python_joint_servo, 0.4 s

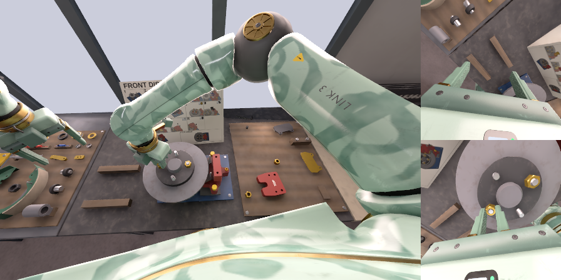R joints 108 -14 -119 84 127 -71 143, 376 112 135, 0 0 -100, -55 -83 0, 20. L joints 102 70 -98 109 125 -106 104, 430 367 220, 0 0 -100, 53 -85 0, 89. Torso joints 376. Base. Head -12 54. Camera 125 -15 575, 57 -12 -81, -21 -98 0
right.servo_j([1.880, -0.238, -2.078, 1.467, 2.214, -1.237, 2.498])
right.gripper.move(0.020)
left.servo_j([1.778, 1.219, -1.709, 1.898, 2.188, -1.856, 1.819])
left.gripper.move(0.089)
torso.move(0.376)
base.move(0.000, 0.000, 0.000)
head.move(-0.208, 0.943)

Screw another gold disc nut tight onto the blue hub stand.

right.servo_j([1.904, -0.252, -2.107, 1.468, 2.254, -1.208, 2.675])
right.gripper.move(0.000)
left.servo_j([1.780, 1.219, -1.709, 1.901, 2.190, -1.859, 1.822])
